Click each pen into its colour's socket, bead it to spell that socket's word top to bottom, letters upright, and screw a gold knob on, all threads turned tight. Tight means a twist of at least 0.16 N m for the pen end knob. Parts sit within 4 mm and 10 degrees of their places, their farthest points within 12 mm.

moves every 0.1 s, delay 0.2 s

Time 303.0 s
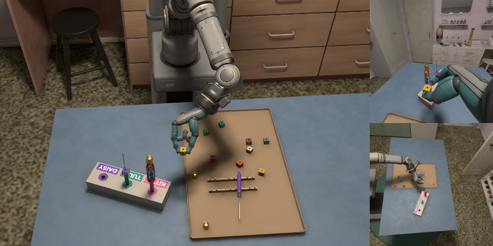C546 R494703429493571430401500510005t513527605i513551605m506537555e500647532

R431477497500509500500
R434487498500509500500
R441499499500508501500
R458513499500506501500
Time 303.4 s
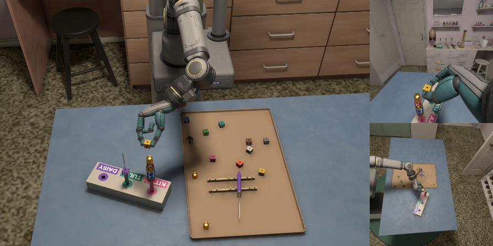C546 R474696428486571431402500519005t513527605i513551605m506537555e496646532

R475520499500504500500
R489519500
hold
hold
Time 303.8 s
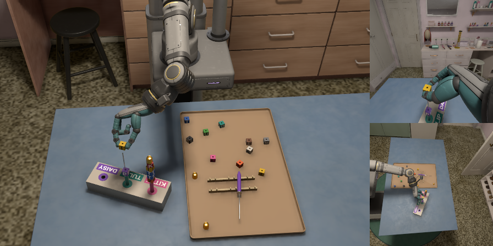C546 R461699428482571432403500526005t513527605i513551605m506537555e492648530

hold
hold
R500505499
R501508498
R501511498
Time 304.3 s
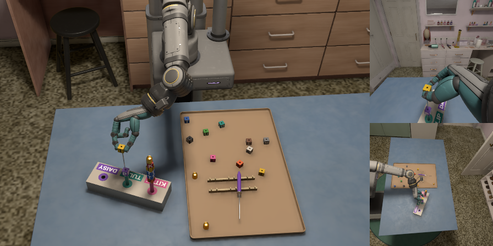C546 R461701428481571432404500526005t513527605i513551605m506537555e492649529

R501514499e505502497
R500519500
R500525500
R500532500
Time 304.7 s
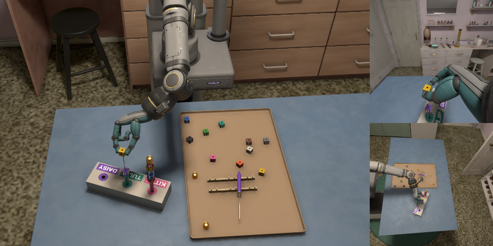C546 R461704427481571432404500526005t513527605i513551605m506537555e492650528

R499537500
R500536500
R500531500
R500521500t502507498
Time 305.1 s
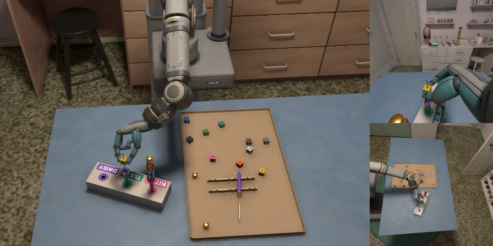C546 R461713427481571432404500526005t513527605i513551605m506537555e493652526

hold
R499505500
hold
hold
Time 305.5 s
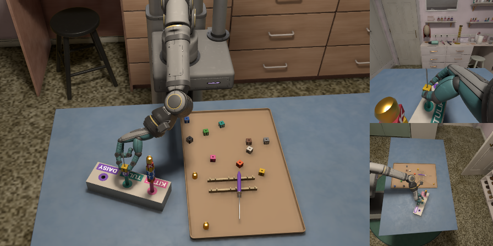C546 R461720427481571432404500526004t514527604i513551605m506537555e494654524

hold
Rt500504499i500496499
Rt500501500i500499500
Rt500499500i500501500
Rt500499500i500501500
Rt500498500i500502500
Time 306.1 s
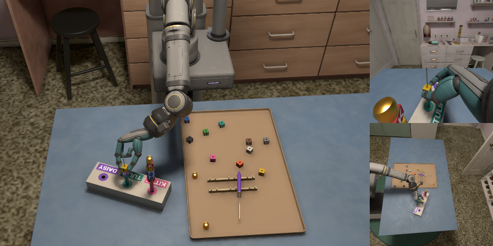C546 R461720427481571432404500526006t514526605i513552605m506537555e494654524

Rt500497500i500503500
Rt500496500i500504500
Rm500499502
Rt499498500m500498503
Rm500500505
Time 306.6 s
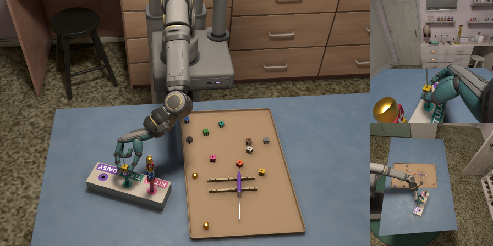C546 R461720427481571432404500526011t514523605i513555605m506537555e494654524

Ri500501500m500501505
Rm500500502
R501500503m500500502
R504496511
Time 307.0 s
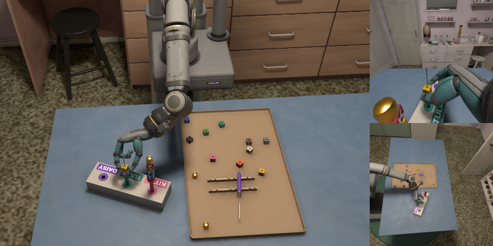C546 R461720427481571432404500526013t513521605i513557605m506536560e494654524

R510494520499499500500
R523496529498497500500
R537501534497496500500
R550509536496494501500
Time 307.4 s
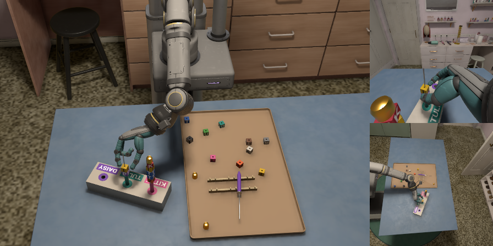C546 R462719430481571432403500526013t513521605i513558605m506536562e494652526

R558515535496493501500
R562520533495492501500
R564521532495492500500
R564522532495492500500
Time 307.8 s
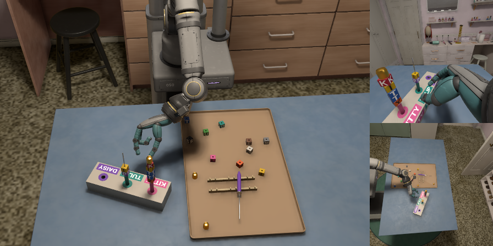C546 R475720441485568428402500521013t513521605i513558605m506536562e499646533

R564521532495492500500
R564522532495492501500
R563522531495492501500
R560523530495492501500
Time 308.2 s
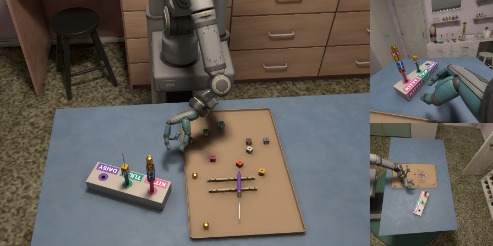C546 R496726451491563423401501512013t513521605i513558605m506536562e505644536

R552524526496493500500
R538526519497495500500
R522525511498497500500
R510519505
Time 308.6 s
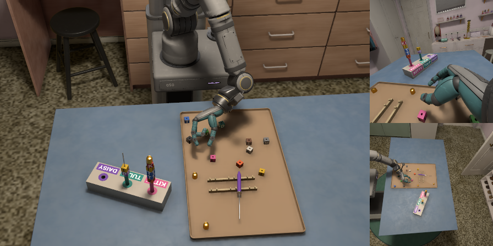C546 R515732461497559419400500503013t513521605i513558605m506536562e512647536

hold
hold
hold
R499501500
